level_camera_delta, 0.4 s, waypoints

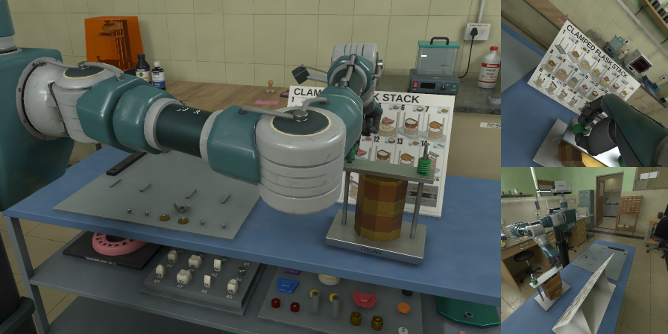R 203 336 825, 0 100 0, 40 0 92, 16, tips 15 29 124, 23 61 125, 6 60 126, -10 43 56, -22 42 51. Base. Camera 1397, -1 41 91, 100 2 0

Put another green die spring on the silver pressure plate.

R501509500500500501485t501510498i499495499m500495498r500500500l501499501 B500501500
